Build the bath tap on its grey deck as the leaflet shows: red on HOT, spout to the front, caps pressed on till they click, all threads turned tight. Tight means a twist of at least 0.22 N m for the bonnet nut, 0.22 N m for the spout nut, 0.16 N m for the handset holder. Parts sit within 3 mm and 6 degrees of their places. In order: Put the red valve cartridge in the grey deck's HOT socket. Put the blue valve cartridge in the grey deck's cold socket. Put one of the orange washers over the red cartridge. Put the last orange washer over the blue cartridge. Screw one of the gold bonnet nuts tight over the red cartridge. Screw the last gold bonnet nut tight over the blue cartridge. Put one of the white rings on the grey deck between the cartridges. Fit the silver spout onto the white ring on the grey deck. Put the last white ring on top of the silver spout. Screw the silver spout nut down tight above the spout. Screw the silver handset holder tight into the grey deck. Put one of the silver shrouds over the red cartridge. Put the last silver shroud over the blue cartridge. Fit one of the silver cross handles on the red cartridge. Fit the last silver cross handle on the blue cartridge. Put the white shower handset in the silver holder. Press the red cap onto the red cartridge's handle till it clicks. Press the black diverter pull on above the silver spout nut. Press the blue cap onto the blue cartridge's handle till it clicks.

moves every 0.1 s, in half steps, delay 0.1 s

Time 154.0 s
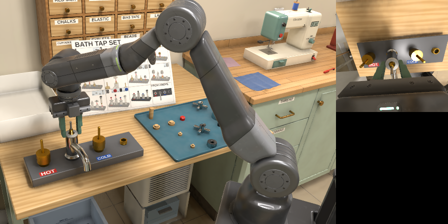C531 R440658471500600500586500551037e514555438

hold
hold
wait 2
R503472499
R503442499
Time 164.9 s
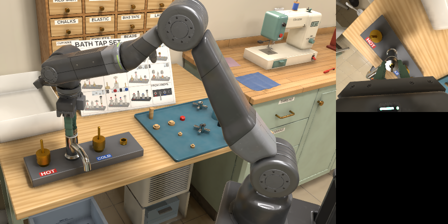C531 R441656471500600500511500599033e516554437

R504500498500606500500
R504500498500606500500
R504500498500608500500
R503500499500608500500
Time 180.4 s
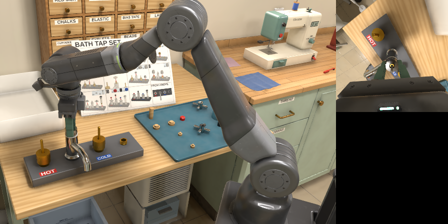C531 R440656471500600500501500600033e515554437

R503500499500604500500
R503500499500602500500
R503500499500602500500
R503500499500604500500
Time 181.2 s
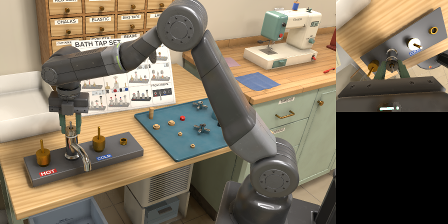C531 R440656471500600500600500499033e515554437

R503500499500604500500
R503500499500604500500
R503500499500602500500
R503500499500602500500
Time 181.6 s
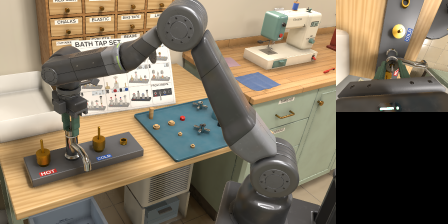C531 R440656471500600500570500429033e515554437

R503500499500604500500
R503500499500580500500
R503500499500538500500
hold
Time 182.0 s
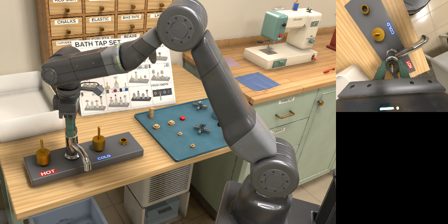C531 R440656471500600500511500401033e515554437

hold
R503500499500500500510
hold
hold
hold
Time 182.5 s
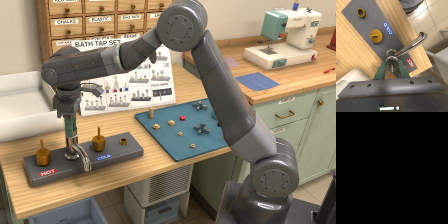C531 R440656471500600500501500400033e515554437

hold
hold
R501496498500492500500
R501498498500456500500
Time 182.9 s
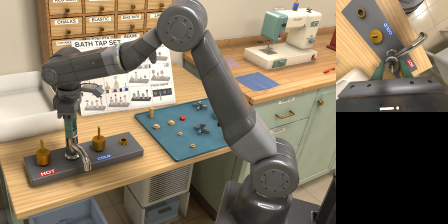C531 R441657471500600500502500400043e515554437

R502498501500416500500
R502498501500400500500
R503498499499398502500
R501498498499398502500
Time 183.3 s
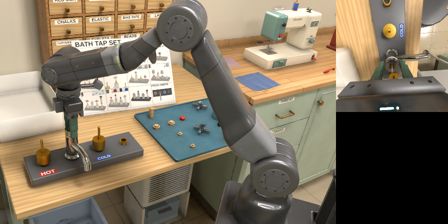C531 R441657471500600500560500420043e515554437

R502498501500398500500
R502498501500396500500
R501498498500396500500
R501498498500398500500
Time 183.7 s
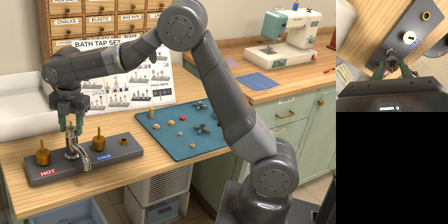C531 R441657471500600500597500476043e515554438

R503500499500398500500
R503500499500398500500
R503498499502398501500
R501498498502398501500
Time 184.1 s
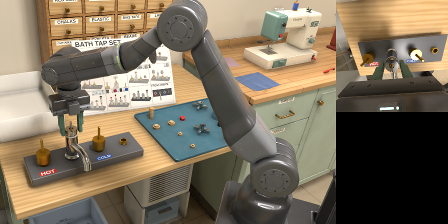C531 R441657471500600500586500551043e515554437

R501498498500396500500
R502498501500396500500
R502498501500398500500
R503498499500398500500
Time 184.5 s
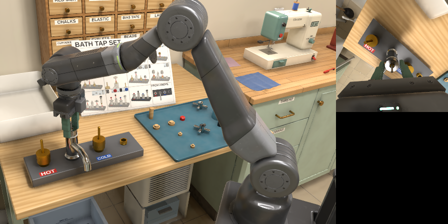C531 R441656471500600500514500599043e515554437

R503500499500398500500
R503498499500398500500
R500498500500398500500
R500498500502396501500
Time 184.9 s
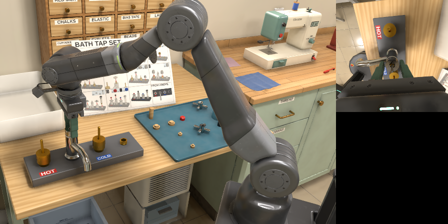C531 R441656471500600500449500586043e515554437

R503500499502396501500
R503498499500398500500
R501498498500398500500
R501498498500398500500
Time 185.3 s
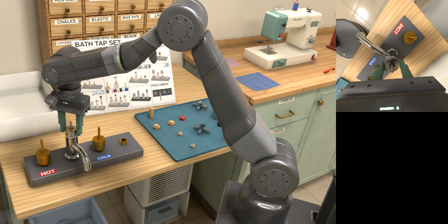C531 R441656471500600500401500515043e515554437

R503498499500398500500
R502498501500396500500
R502498501500404500500
R503498499502442501500
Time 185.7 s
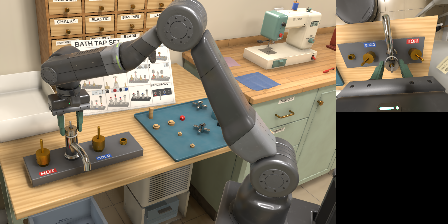C531 R441656471500600500420500441043e515554437

R503500499502480501500
hold
hold
R501498498499500502460
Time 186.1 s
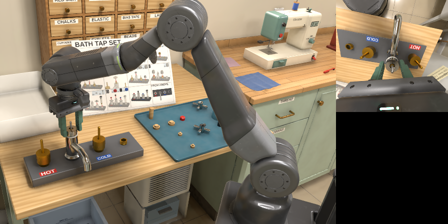C531 R441657471500600501431500428043e515554437

R501498498499500502460
R503498499500500500460
hold
R502498501500500500461
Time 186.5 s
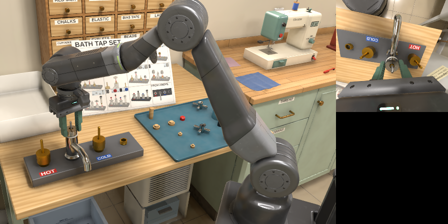C531 R441656471500600500431500428033e515554437

R502498501
R502498501500508500500
R502498501500546500500
R502498501500586500500
R502498501500604500500
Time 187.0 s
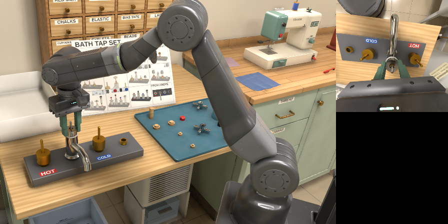C531 R441657471500600500421500439033e515554437

R502498501500606500500
R502498501500606500500
R503498499500608500500
R503498499499608502500
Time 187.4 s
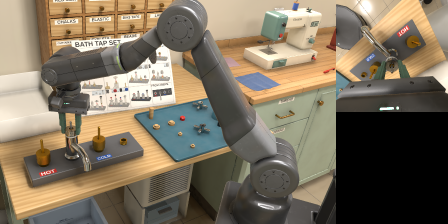C531 R440657471500600500401500514033e515554437

R504498501499606502500
R504498501499606502500
R504498501500606500500
R504498501500608500500
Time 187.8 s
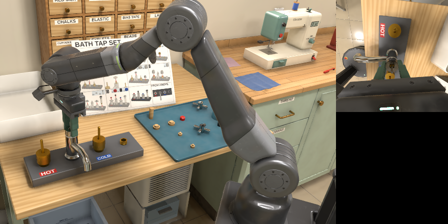C531 R440657471500600500434500575033e515554437

R504498501500608500500
R504498501500606500500
R504498501500606500500
R506498499500606500500
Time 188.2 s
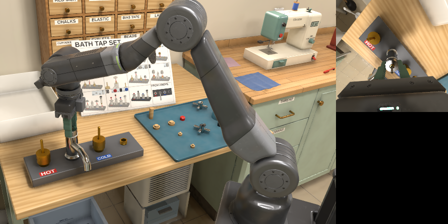C531 R440657471500600500520500598033e515554437

R504498498500606500500
R504498498500608500500
R504498498500608500500
R504498498500606500500
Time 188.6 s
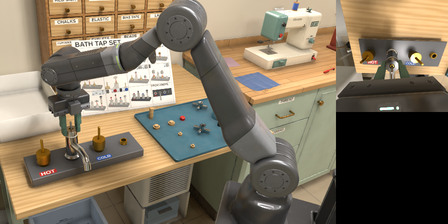C531 R440657471500600500585500553033e515554437

R504498498500606500500
R504498498500606500500
R504498498500606500500
R503498499500608500500
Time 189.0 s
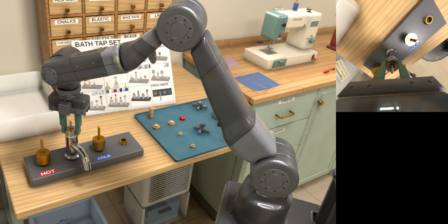C531 R441657471500600500599500485033e515554437

R501498498500600500500
R501498498500562500500
hold
R501498498500508500500
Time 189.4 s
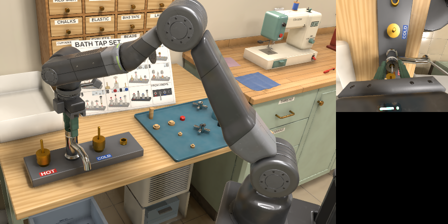C531 R441657471500600500562500421033e515554437

hold
hold
R503498499500504500516
hold
hold
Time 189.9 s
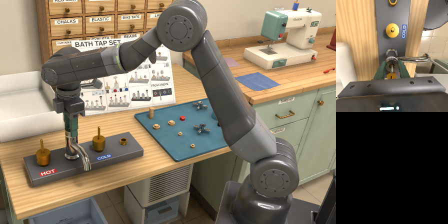C531 R441657471500600500560500420033e515554437

hold
hold
hold
hold
hold
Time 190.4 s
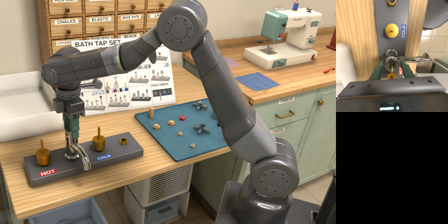C531 R441657471500600500559500419049e515554437

R504472501
R514448505500496500500
R549454517500484500500
R583478530500474500504
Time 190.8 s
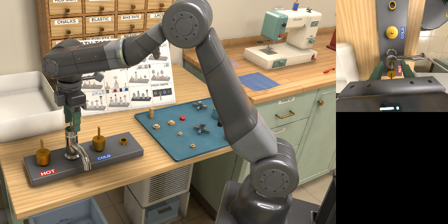C531 R443650472500600500561500421049e518552437

R601494540500470500500
R604504539500470500500
R602512538500470500500
R601514537500468500500
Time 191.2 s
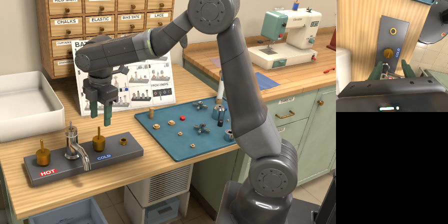C531 R465649480500600500577500437053e531543439

R601514537500468500500
R602514538501470498500
R602514538501470498500
R601514537500468500500
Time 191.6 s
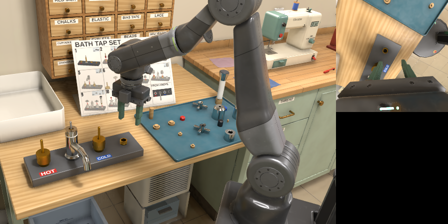C531 R487653489500600500590500457053e542539442

R602514538500468500500
R602514538501470498500
R601514537501470498500
R601516537501470498500
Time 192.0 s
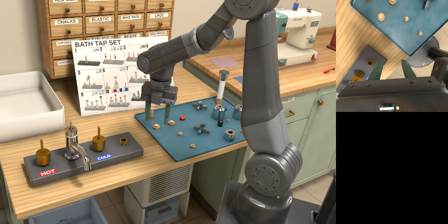C531 R509657497499600499598500480053e552536444

R601514537503470499500
R602514538501468498500
R602516538501468498500
R599516539501470498500
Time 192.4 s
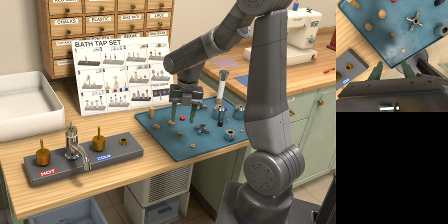C531 R531660506499600500600501504053e559535448

R599514539501470498500
R601516537501468498500
R601518537501468498500
R599518539501470498500
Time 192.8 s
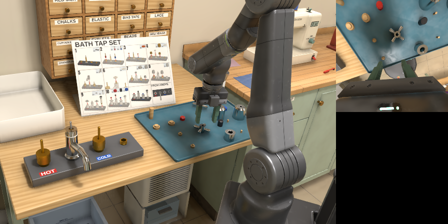C531 R554664514499600500596501527053e565535454

R598520540501470498500
R593524537501472498500
R571526527501478498500
R545524516501486498500
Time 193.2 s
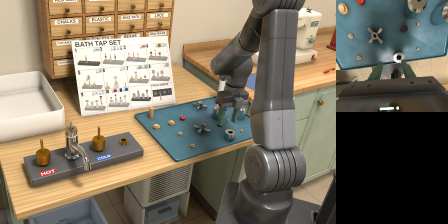C531 R574669522499600500588501547053e572537463

R520514509501492498500
hold
R500500500
hold
hold
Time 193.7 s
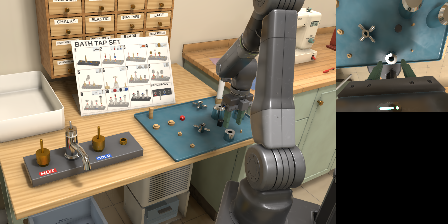C531 R579672524500600500585500552053e574539468

hold
R497498498
hold
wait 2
R498514499
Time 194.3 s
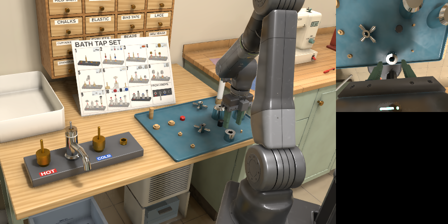C531 R578672524500600500586500552053e573539468

R499530497
R499542497
R499542497
R499534497
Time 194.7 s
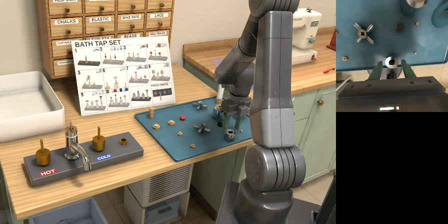C531 R578679524500600500586500552053e572542473

R499522497
R499510497
hold
R500500500
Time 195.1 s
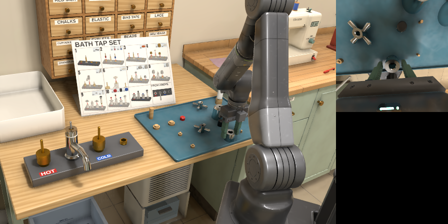C531 R578683524500600500586500552053e571545477

R500500500500500500460
R501498498500500500460
R499498497500500500460
hold
R500500500500500500460
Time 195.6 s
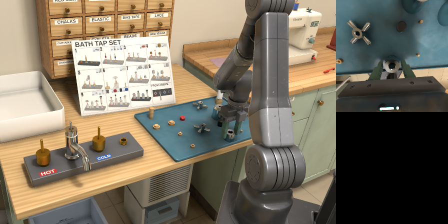C531 R578683524500600500586500552051e571545477

hold
hold
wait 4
R487478494500498500500
R471456490500494500500
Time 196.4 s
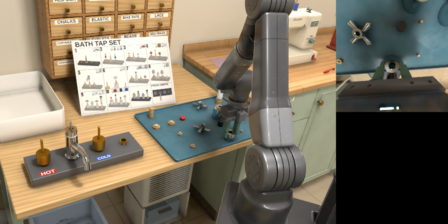C531 R578683524500600500586500552038e571545477

R440454478500484500500
R413466472500476500500
R398476469500474500500
R396482468500474500500
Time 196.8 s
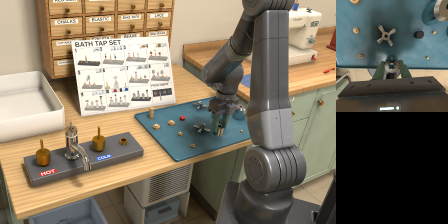C531 R563674519500600500578500563038e567540467

R396484468501474503500
R396486468501472503500
R395488465499472502500
R394488467499472502500
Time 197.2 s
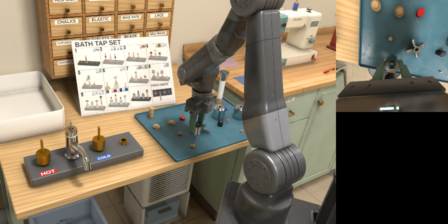C531 R540671513500600500563500577038e558539460

R396488468500472500500
R396488468500474500500
R394488467499474502500
R394488467499472502500
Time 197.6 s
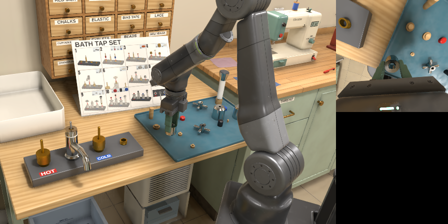C531 R520669507501600500548499588038e549539455

R396490468499472502500
R396492468499472502500
R396494468499474502500
R402498470500474500500
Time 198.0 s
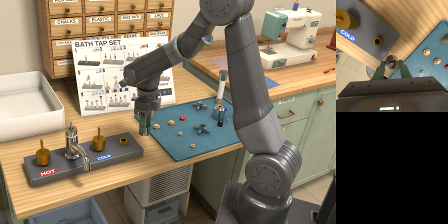C531 R494667499500600500526500596038e540542451

R425506475502480501500
R451512483501488503500
R477508491499494502500
hold
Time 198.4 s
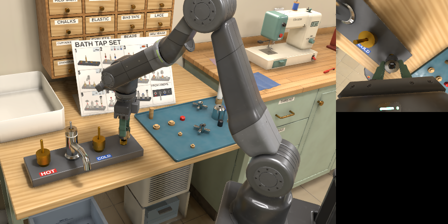C531 R479669494500600500514500599038e530546449

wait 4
R503498499
hold
hold
hold
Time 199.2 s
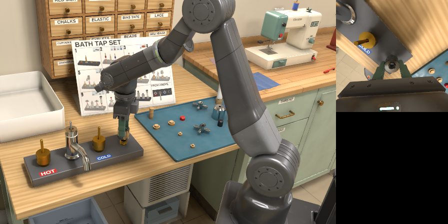C531 R479669494500600500513500599038e530547450

R503514499
R503528499
R501528498
R501518498
hold
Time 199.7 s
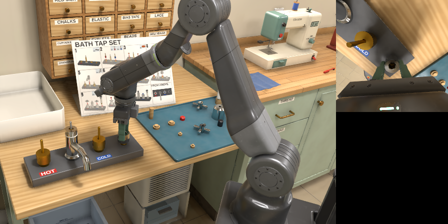C531 R479673494500600500513500599038e527549451

hold
R501500498
hold
R501500498502506501500
R500500500502544501500
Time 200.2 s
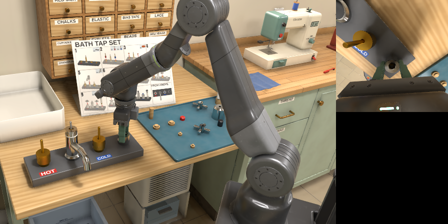C531 R479674494500600500514500599038e527549451

R502500501500586500500
R502500501500602500500
R503500499500606500500
R503500499500606500500
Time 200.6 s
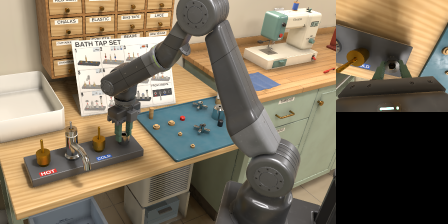C531 R479675494500600500562500579038e527549451

R503500499499606502500
R503500499500606500500
R503500499500606500500
R501500498500606500500
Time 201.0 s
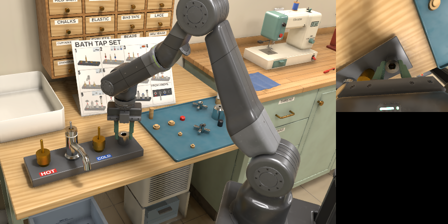C531 R479675494500600500600500500036e527549451

R501500498500606500500
R501498498500606500500
R501498498500606500500
R501498498500606500500
